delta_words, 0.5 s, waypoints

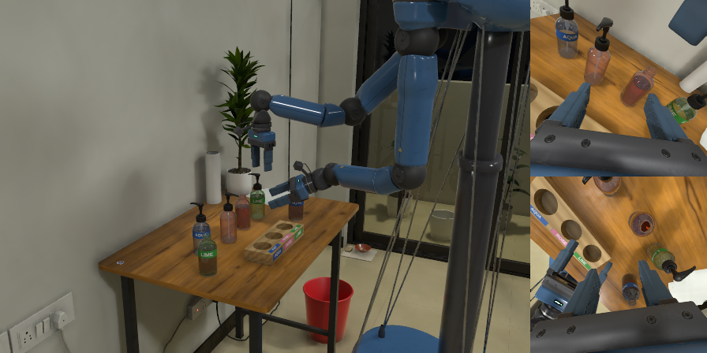R -8 504 1744, 1 100 0, -62 1 78, 56. L 31 606 1695, -90 42 11, 4 -17 98, 78. Base. Camera 1500, 0 30 95, 100 -1 0

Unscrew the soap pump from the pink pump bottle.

R left 17 up 6 near 23 cw 12 tipleft 1 L right 3 down 6 away 12 tipnear 9 cw 11 tipleft 5
